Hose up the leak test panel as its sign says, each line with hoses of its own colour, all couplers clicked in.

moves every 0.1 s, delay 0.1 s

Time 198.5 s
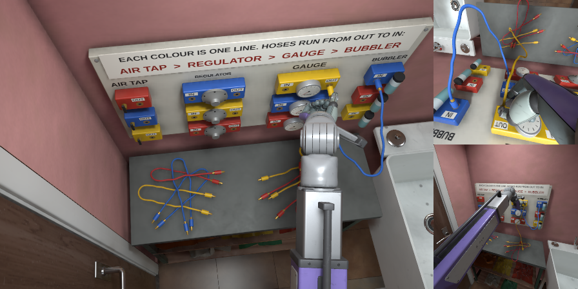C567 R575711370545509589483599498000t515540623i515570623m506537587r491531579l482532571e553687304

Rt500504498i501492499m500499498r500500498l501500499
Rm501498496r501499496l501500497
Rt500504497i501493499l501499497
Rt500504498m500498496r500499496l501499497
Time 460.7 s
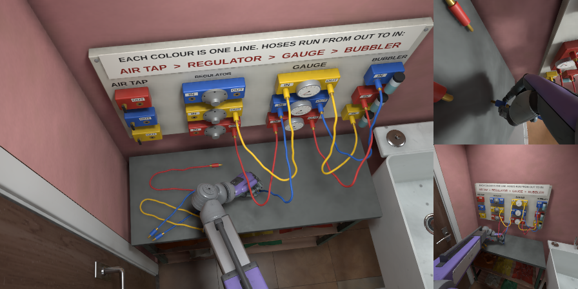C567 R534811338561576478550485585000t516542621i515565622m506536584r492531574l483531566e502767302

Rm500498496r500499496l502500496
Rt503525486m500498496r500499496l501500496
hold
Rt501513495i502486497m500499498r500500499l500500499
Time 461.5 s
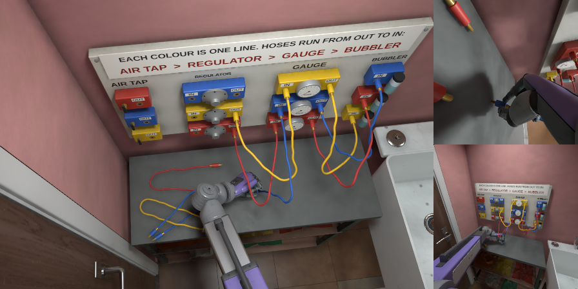C567 R534811338561576478550485585000t516540622i515566623m506535582r492530572l484531561e502767302

Rt500499500i500501500
Rt500498500i500502500
Rt500498499
Rt500498500m500501501r500500501l500500502
Rt500494500i500501500m500501503r500501503l500500504
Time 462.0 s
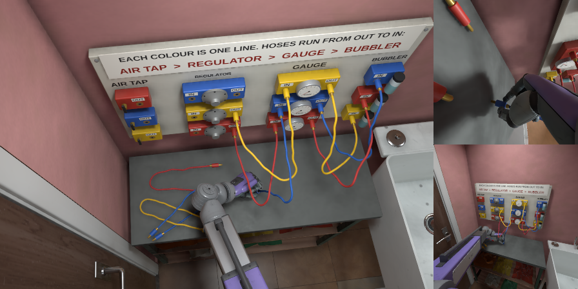C567 R534811338561576478550485585000t516538621i515568623m506535582r492530572l484531562e502767302

Rt500492501m500501503l500500504
Rt499493501r499501503l499500504
Ri500499500m500501502r499500502
Ri500498500r500500502l500501503
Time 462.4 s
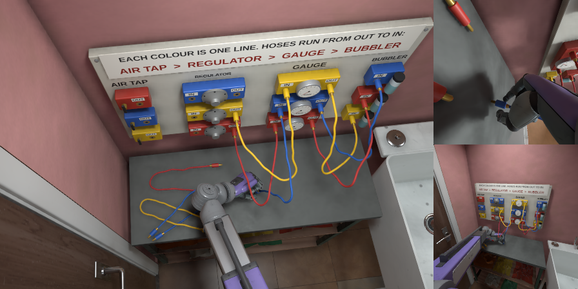C567 R534811338561576478550485585007t515531622i515569623m506536585r492531575l483531566e502767302

R502499499
R503500498i500498500m500500501r500500501l500501502
R503501498l500501502
hold
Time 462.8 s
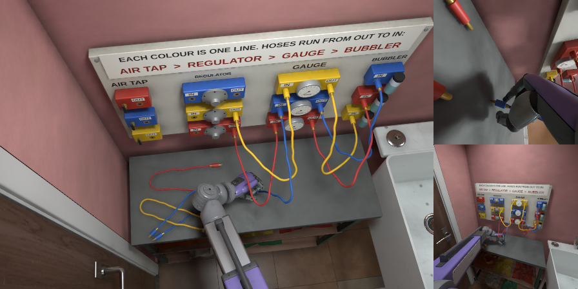C567 R535811338561576478550485585007t515529622i515567623m506536586r491531578l483531569e502767301

Rl500501502
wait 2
Rt500504500i500496500
Rt500506499i501494499l500500501
hold
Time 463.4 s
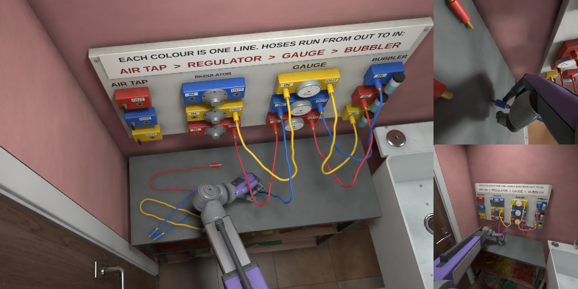C567 R535812338561576478550485585006t515530622i515566623m506536587r491531579l482532570e502767301

Rt500505500i501496500
Rt500500499i499504501
Rt501509496i500494498m500499498r500500497l500500499
Rt503519491i503482495m500498496r500499496l501499497
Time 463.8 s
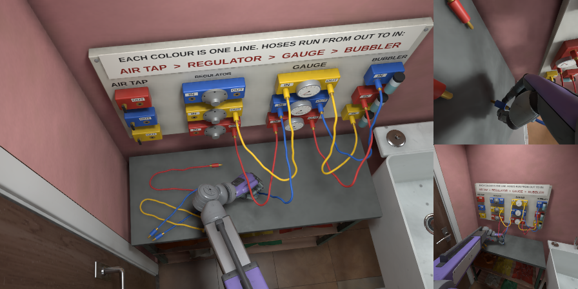C567 R535812338561576478550485585000t515535622i516563622m506536587r491531579l482532570e502767301

Rt504527488i505472490m500498496r500499496l502499496
Rt503525489m500498496r500499496l502499496
Rm501498496r500499496l502500496
Rm501499496r500499496l501499496
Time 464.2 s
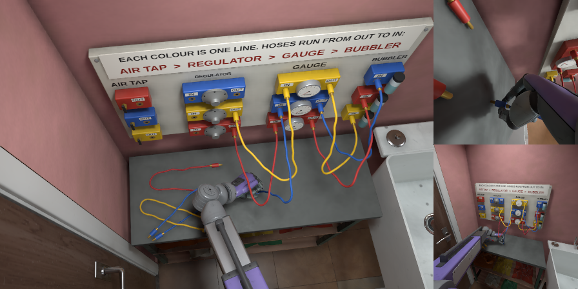C567 R535812338561576478550485585000t515538620i516562622m506534582r491530575l483531566e502767301

Rm500499496r500499496l501499496
Rm500499496r500499496l500499496
R501498499m500499496r500499496
R499491495501502503500t504524488m500499496r500499496l500501498
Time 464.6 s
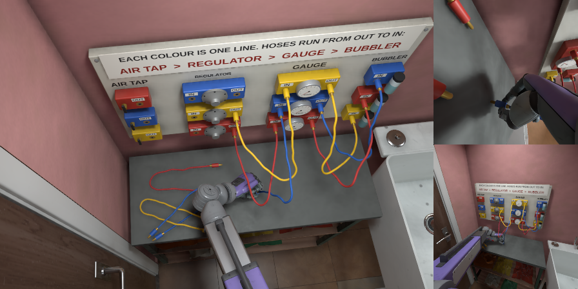C567 R535812338561576478550485585000t515538621i516561622m507533578r492529571l484530560e502767301

R495485491502506506500m500499496r500499496
R491485486503509508500
R489491483504512509500m500500497r500500497l500501499
R487495480504514510500
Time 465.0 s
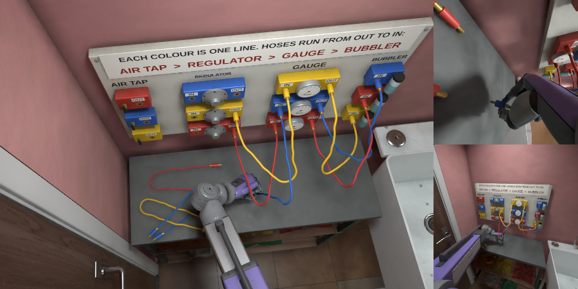C567 R532807335554581476557486581000t515538621i516562622m507532573r492528567l483531558e502762300

R486497479503516511500
R485498478503516512500m500501498r500501497
R485498478503516512500
R486497479502516512500
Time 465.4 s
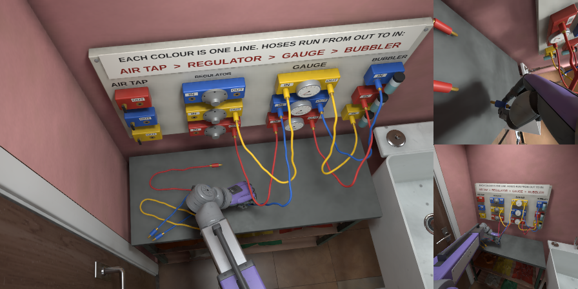C567 R526807326536589472574492567000t515538621i516562622m507532571r492528565l483531557e500757297

R486496481502516512500t504526487i505472489
R486495482502516513500
R486494483502516513500
R487492485501516513500
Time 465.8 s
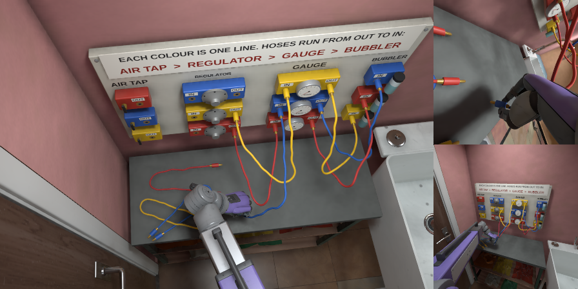C567 R519806318513594470587503549000t515538621i516561622m507533570r492529564l483531556e500751294

R487490487501516513500
R487487490501516513500
R487485491501515513500
R487483494501515514500
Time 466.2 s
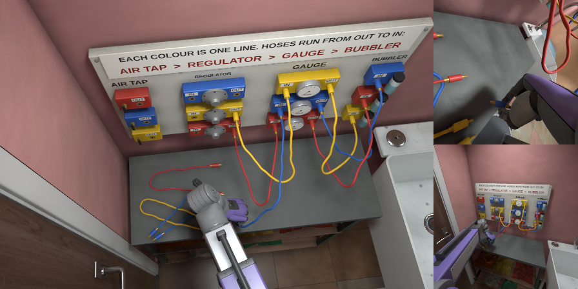C567 R512802313490595472594518528000t515538621i516561622m507533570r492529564l483531556e502745293

R488481496501514514500
R489477499502514514500
R490474501502514514500
R491471504502514515500
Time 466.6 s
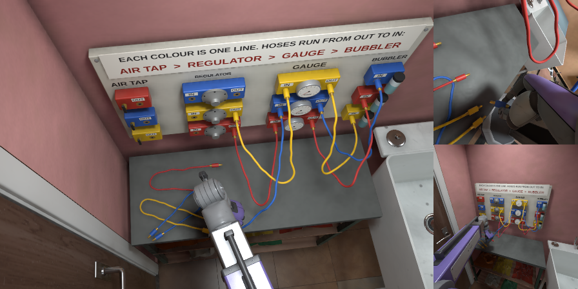C567 R505794312467592479593536510000t514538621i516561622m507533570r492529564l483531556e506736293

R492468506503514515500
R493465509503513516500
R495462511504513516500
R497458514504512516500
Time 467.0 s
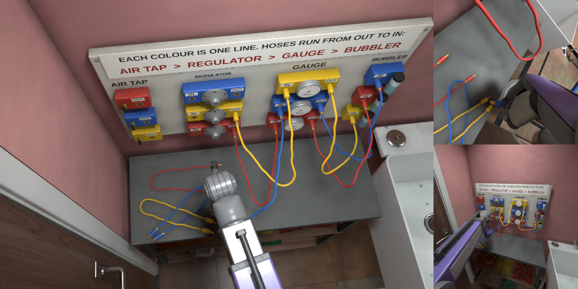C567 R501781315446583491584554494000t514538621i516561622m507533570r492529564l483531556e513725293

R499456516505512515500
R501454519506512515500
R503453521507512515500
R506452524507511515500
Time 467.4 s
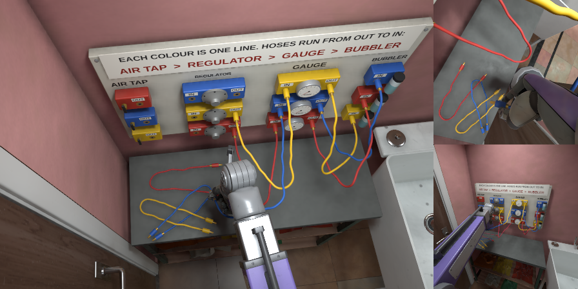C567 R499763322429570507569571486000t514538621i516561622m507533570r492529564l483531556e521712295

R508451525508510515500
R511452527509511515500
R512454527509511514500
R514455529510511513500
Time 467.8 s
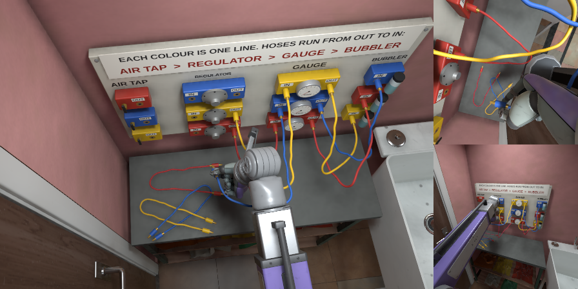C567 R502743333419553526550585485000t514538621i516561622m507533570r492529564l483531556e531699297

R516456530511510513500
R518458531511511513500
R519461532511511512500
R518466532510511511500
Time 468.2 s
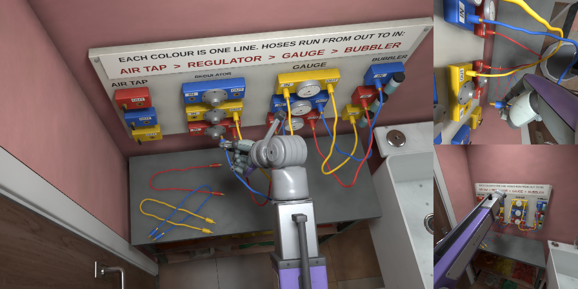C567 R508725346416533544533594491000t513538621i517561622m507533570r492529564l483531556e541690299

R516472530509510510500
R511480527507508507500
R507487522505506505500
R504493513503503503500
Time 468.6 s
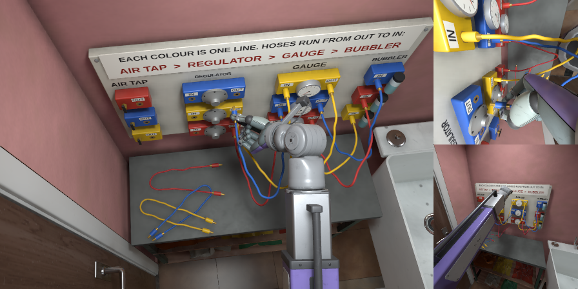C567 R514712359420516558520598499000t512538621i517561622m507533570r492529564l483531556e547686303

R502497504
hold
hold
hold
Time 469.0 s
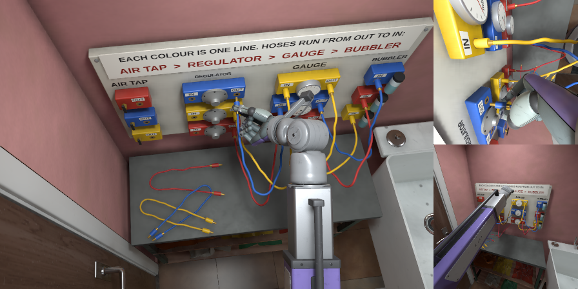C567 R515711362421513560517599502000t512538621i517561622m507533570r492529564l483531556e548686305

R500503504
R500506508
R501504508
R502500505
R503497502
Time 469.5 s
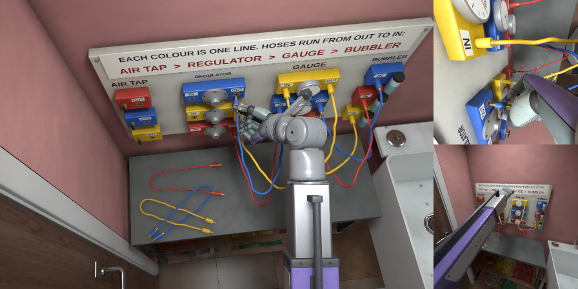C567 R515713365421513560517599501000t512538621i517561622m507533570r492529564l483531556e548687307

R504496502
R504496503
hold
R501498501
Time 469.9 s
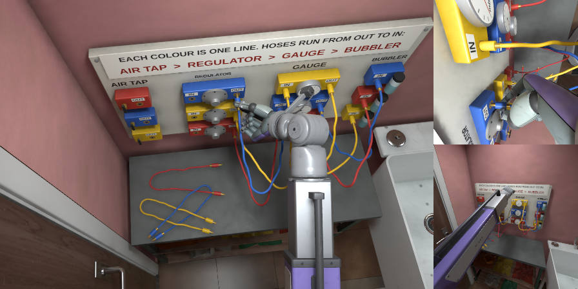C567 R516712366421513560517599501000t511539620i517561622m507533570r492529564l483531556e548686309

hold
hold
R501498502t508530484i505468486
R500497503t509533481i507464483
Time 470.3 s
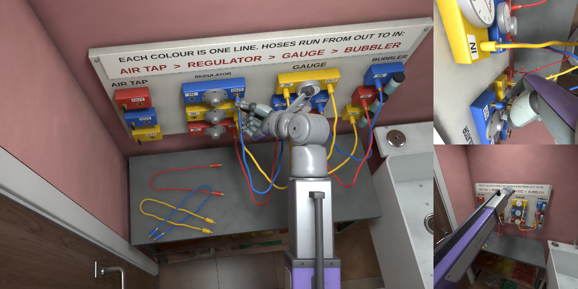C567 R516712366421513560517599501000t511539620i516561622m507533570r492529564l483531556e549686309

R500495503t509534481
R500494504i507463482
R499493506i508462482
R498493509
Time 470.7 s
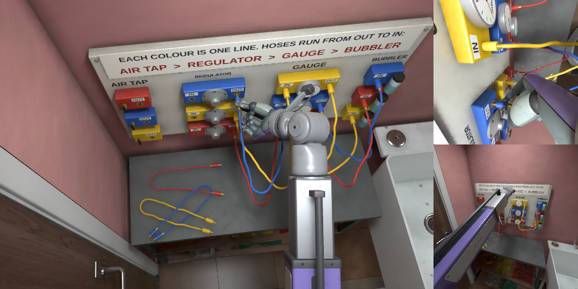C567 R516711366421513560517598501000t510541620i516563622m507533570r492529564l483531556e548685309

R498493512
R497494513
R497494510
R496494511
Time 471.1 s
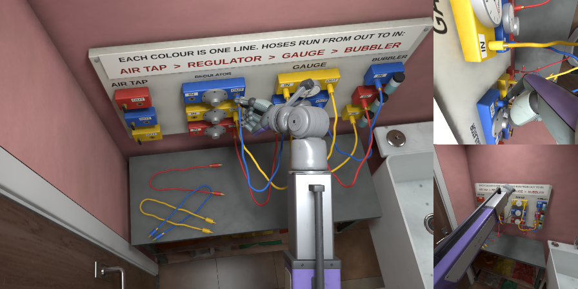C567 R516709368421514560517598500000t510544619i515566623m507533570r492529564l483531556e548684312

R497494509
R498494509
R499496509
R500498508
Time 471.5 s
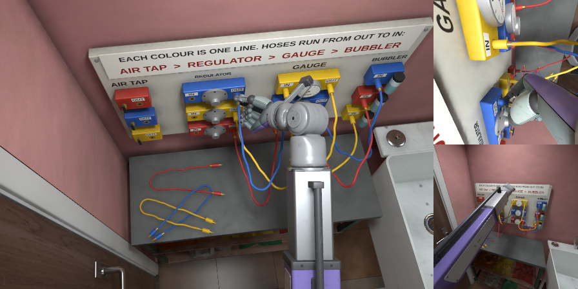C567 R515708370421514560518598500000t511547618i515569623m507533570r492529564l483531556e548683313

R500499508
hold
hold
R500499505
R500499502
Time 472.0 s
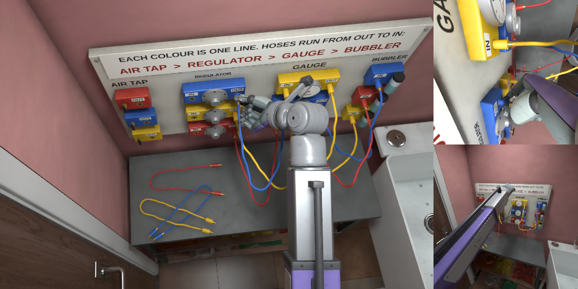C567 R515708370421514560517598500000t510547618i515569623m507533570r492529564l483531556e548683314

R501500499
R501500497
hold
R501499498
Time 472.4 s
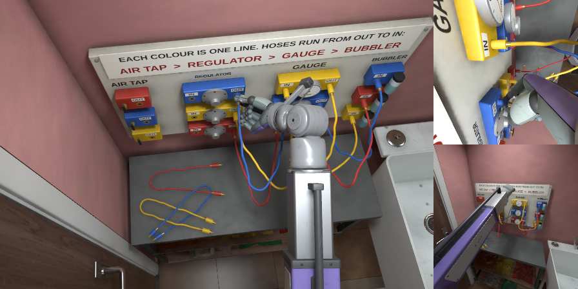C567 R515709369421513560517599501000t512545619i515567623m507533570r492529564l483531556e548684312

R501498498501500500500
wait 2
R501499499t507525485i508460484m500500501r499500500l501500502
R501500500t505509494i504475493m500500506r500500504l501499505
Rt503490501i501494499m500502512r500501509l500500508
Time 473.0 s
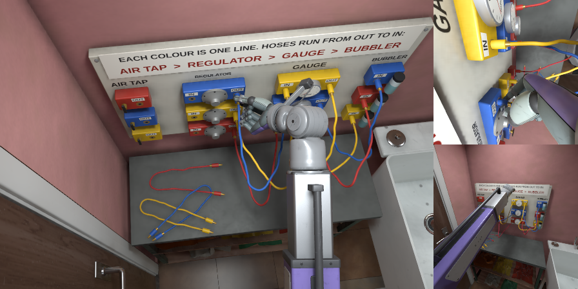C567 R515709369421513560517598502000t513545619i515567623m507533570r492529564l483531557e548684311

R501501500t502483502i500502500m499503513l500500508
R501501499t503483502i500503500
R502502498t501489502i500503500m500501505r499501503l500501504
R503501496t500497501i500501500m500501503r499501503l499501504
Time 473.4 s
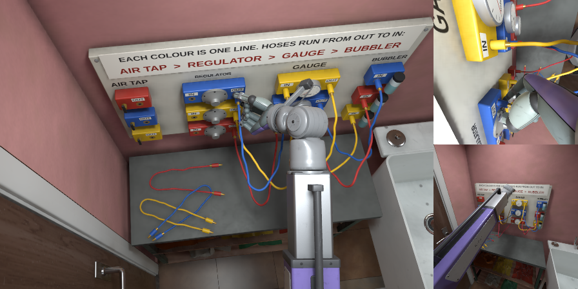C567 R515710369421513560517598502007t515529621i515568623m506535584r492530573l483531565e548685312

R505499492r500501503l499501505
R509498486r500501502l500502506
R512496481l500501503
R513489477
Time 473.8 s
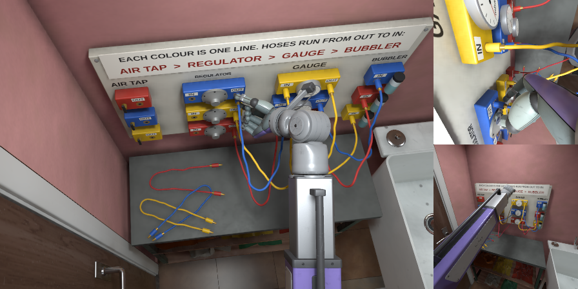C567 R517710366421513560517598502011t515526622i515569623m506536586r492531577l482532570e549685309

R511483477
R507486484
hold
R501498499
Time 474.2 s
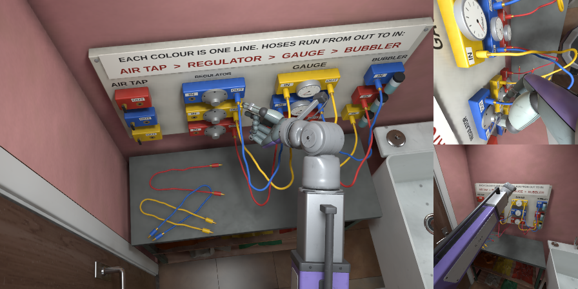C567 R521705358421513560517598502011t515526622i515569623m506536586r491532578l481532571e552682301

hold
hold
hold
hold
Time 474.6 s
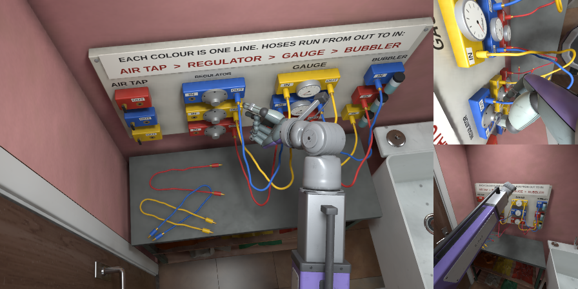C567 R521705358421513560517598502011t515526622i515569623m506536586r491532578l481532571e553681301

R502496489500498497500t500501500i500499500
R502493479500496494500t500505499i500498500l501500500
R498491473500493491500t501514496i501490498m500499497r500499497l501500497
R492490473499490488500t499500500i499500500m500500501r500499500l501500500
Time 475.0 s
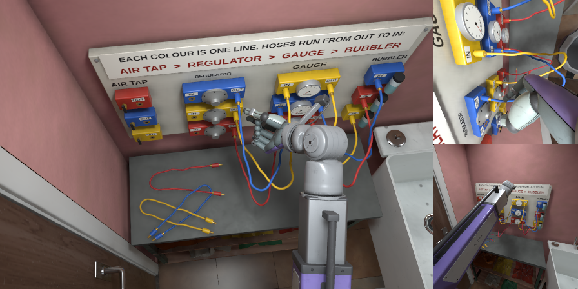C567 R521704353420517557523597502007t515529622i515567623m506536586r491532578l482532570e552679298

R487490474499489486500t500496501i500502501m500500501
R485491476499488485500i499505501r500500501
R484494477499487485500
R484497478499486486500t500499500
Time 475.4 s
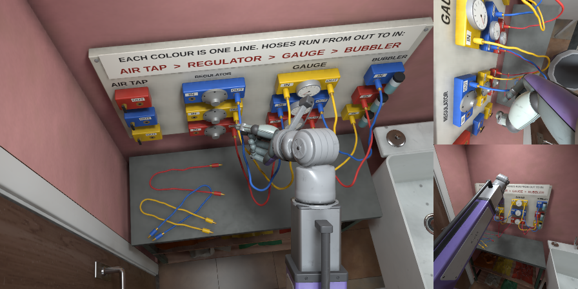C567 R516701342417534544541591506008t515528622i515568623m506536587r491531578l482532570e546672293

R484500480499486486500
R485502482499486486500
R485506483498486486500
R486509484498486486500
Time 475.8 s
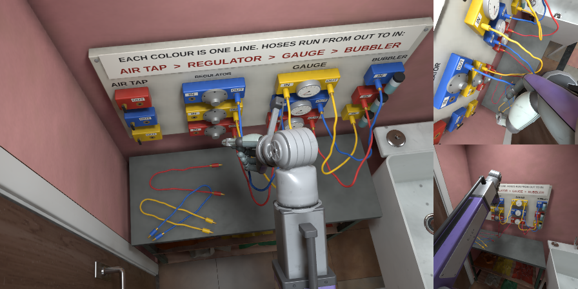C567 R509702334419552527556581514009t515528622i515568623m506536587r492531578l482532570e537667291

R487511485499486486500
R487513486499486486500
R487517486498486486500
R487519487498485487500
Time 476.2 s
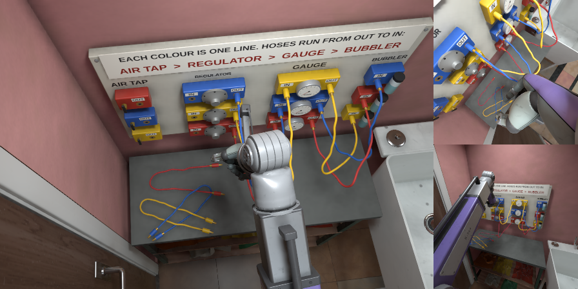C567 R504708327427567511568569525009t515528622i515568623m506536587r492531578l482532570e528668290

R488521488499485487500
R489523489499486487500
R490526489498486487500
R490527490498485487500
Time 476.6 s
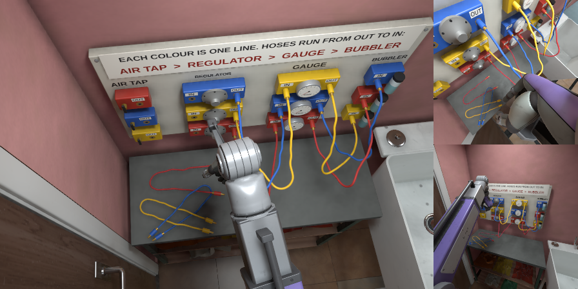C567 R499718322440580495573557538009t515528622i515568623m506536587r492531578l482532570e518673289

R490529491499485487500
R490531491499485487500
R490534491499485487500
R491535492499486487500
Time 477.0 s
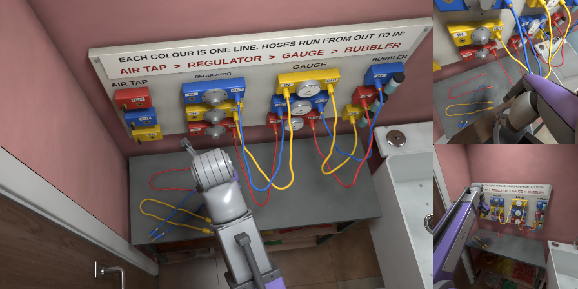C567 R495731318459589482573544552009t515528622i515568623m506536587r492531578l482532570e508682288

R491536492499486487500
R491538492498485487500
R492539493498485487500
R492541494499485488500
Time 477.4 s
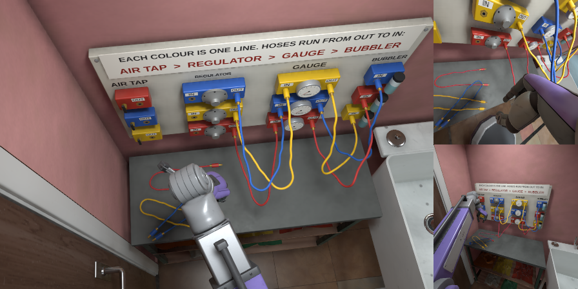C567 R492746315480594473568533566009t515528622i515568623m506536587r492531578l482532570e498695286

R492542493499485488500
R492543493499485487500
R493544494499485487500
R493545494499485488500
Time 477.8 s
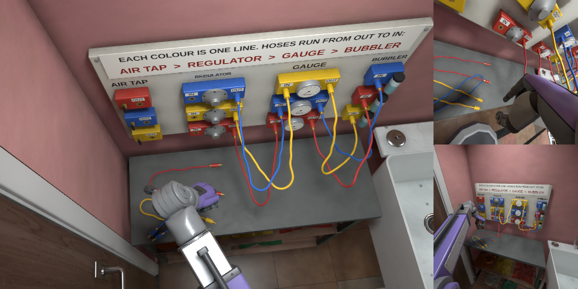C567 R489764312504595470557523579009t515528622i515568623m506536587r492531578l482532570e489710283

R493545494499485488500
R493546494499485488500
R493547494500486488500
R494548494500486488500
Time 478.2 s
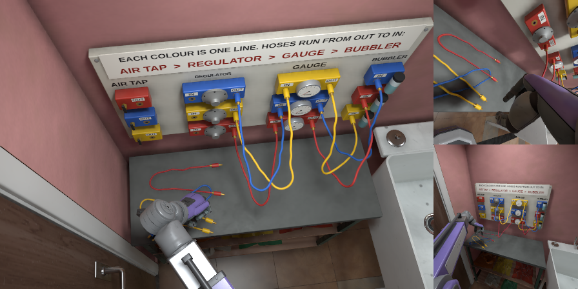C567 R486783310527592471542516589009t515528622i515568623m506536587r492531578l482532570e481728279

R495545494499487488500
R497541494499488489500
R499534495500490492500
R502527496500493495500
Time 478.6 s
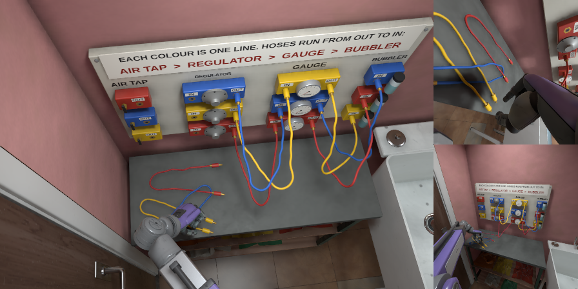C567 R485801308547585476528511595009t515528622i515568623m506536587r492531578l482532570e474747274

R502514497
R501504499500499500500
hold
hold
hold
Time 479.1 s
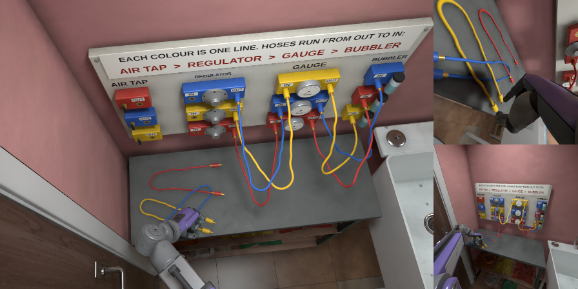C567 R485806307550584479524510597009t515528622i515568623m506536587r492531578l482532570e473754272

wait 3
R505508502502501502500
R509516504505501503500
R512521503505501503500
R512519500504501502500
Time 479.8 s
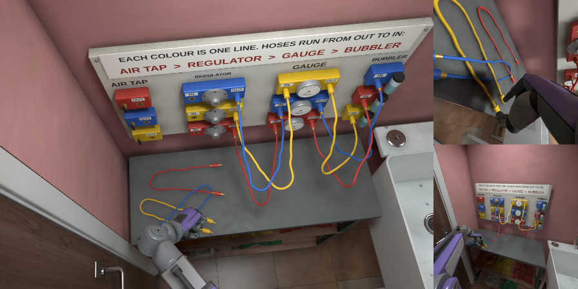C567 R487810308548585481525508597009t515528622i515568623m506536587r492531578l482532570e475757272

R511517498
R508513498
R505507498
hold
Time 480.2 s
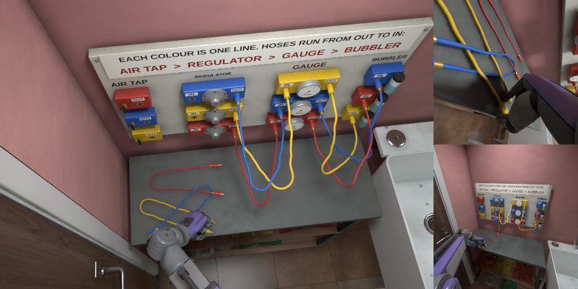C567 R490817308547587483525505597009t515528622i515568623m506536587r492531578l482532570e479762270

hold
hold
R504501499
R505500499
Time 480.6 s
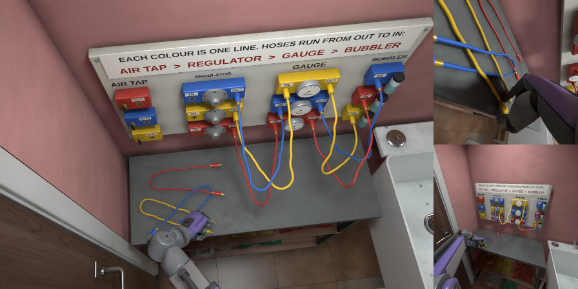C567 R491817308547587484525504597009t515528622i515568623m506536587r492531578l482532570e479763270

R504502499i500499500
R502504499
hold
hold
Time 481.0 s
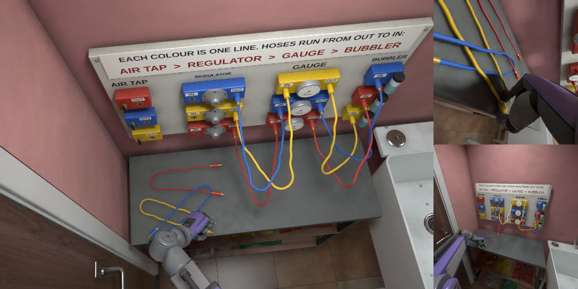C567 R491817308547587484525504597009t515528622i515568623m506536587r492531578l482532570e480763270

Rt500503500i501495499
Rt500505500i501494499
Ri501495499
Rt500499500i501497500
Rt500499500
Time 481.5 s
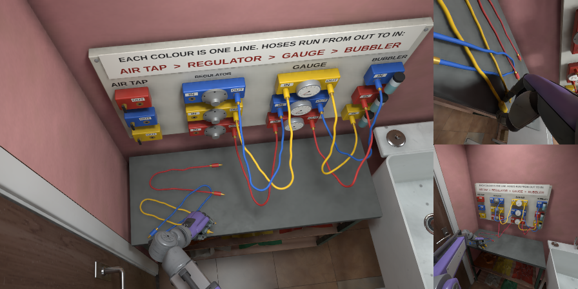C567 R491817308547587484525504597006t515530622i515568623m506536587r492531578l482532570e480763270

hold
Ri501495500
Ri501494499
hold
hold
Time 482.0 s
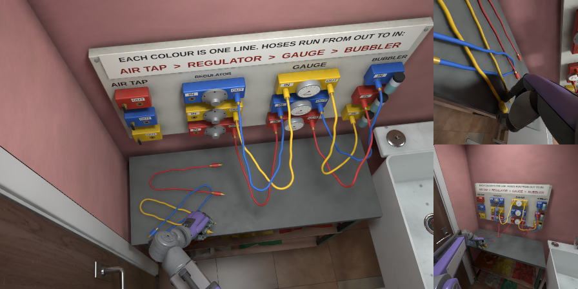C567 R491817308547587484525504597007t515530622i515567623m506536587r492531578l482532570e480763270

Ri501496500
Ri501497500
Ri501496500
Ri501494499
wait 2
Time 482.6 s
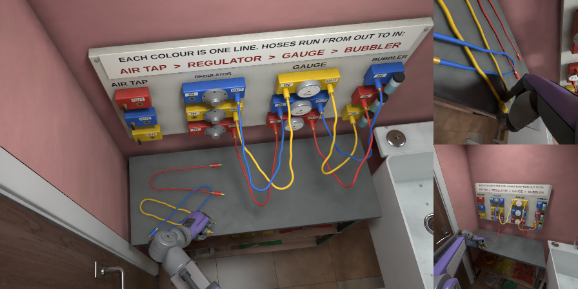C567 R491817308547587484525504597007t515530622i515567623m506536587r492531578l482532570e480763270

Ri501496500
Ri501497500
Ri501496500
Ri501494499
hold
